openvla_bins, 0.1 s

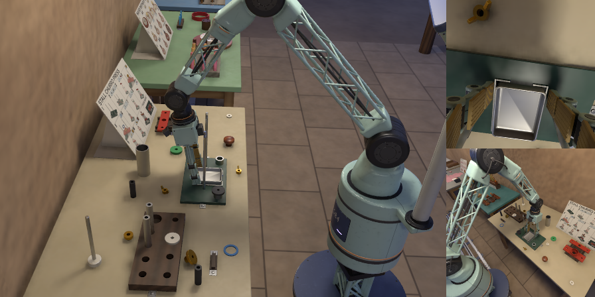R -103 88 1856, 16 81 56, 2 -57 82, 94. Base. Camera 1185, 4 -82 -57

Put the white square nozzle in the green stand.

125 119 122 128 128 128 137 128 128 128
